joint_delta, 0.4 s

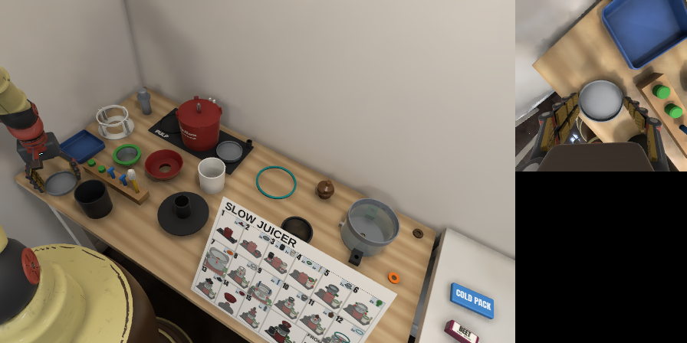R joints -47 25 42 90 0 22 0, 384 375 24, -1 0 -100, 72 -69 0, 92. Torso joints 252. Base. Camera 8 -369 904, 61 17 -78, 37 -92 9

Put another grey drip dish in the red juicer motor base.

R500474492516499518501491 B500500500
